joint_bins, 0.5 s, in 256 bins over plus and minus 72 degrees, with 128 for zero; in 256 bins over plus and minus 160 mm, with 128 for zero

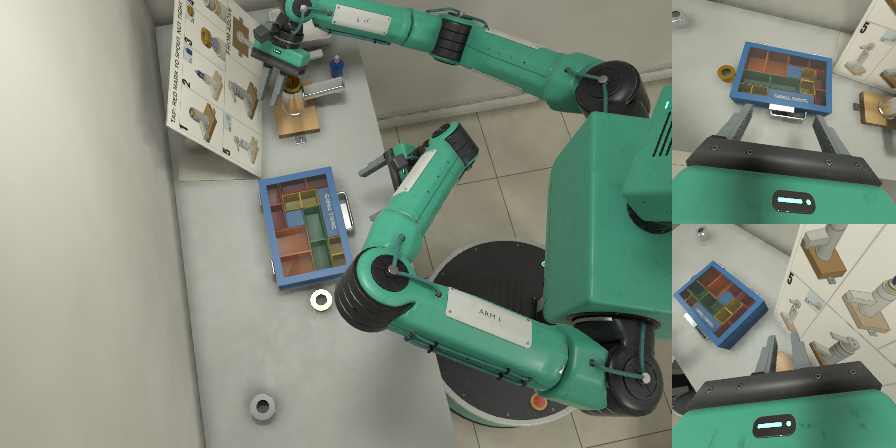R joints 54 35 -28 76 -95 87 -49, 734 -267 150, 22 67 -71, 95 -32 0, 21. L joints 107 -6 -108 111 -112 99 137, 482 -77 149, 66 26 -71, 36 -93 -1, 90. Torso joints 577. Base. Camera 483 397 1296, 5 -33 -94, -99 -15 0

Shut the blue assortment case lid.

done
